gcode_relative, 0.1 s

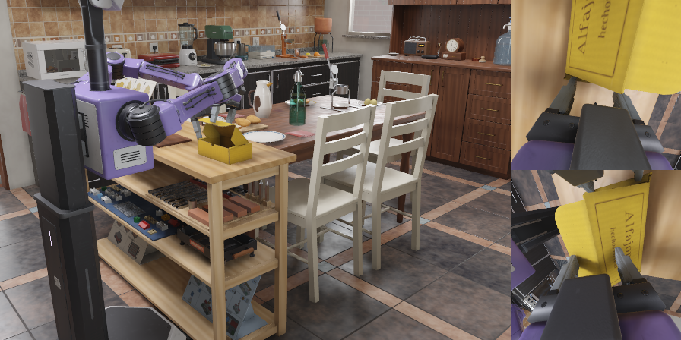R 521 -11 147, -38 0 -92, 92 0 -38, 69. L 541 107 74, 0 -33 -94, -100 1 0, 69. Base. Camera -640 -1480 571, 64 70 -32, 74 -68 -1

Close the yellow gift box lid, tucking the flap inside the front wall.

T1 G91 G1 X0.0 Y0.0 Z0.0 A0.0 B0.0 C0.0 S69.1
T2 G91 G1 X0.0 Y0.0 Z0.0 A0.0 B0.0 C0.0 S69.8
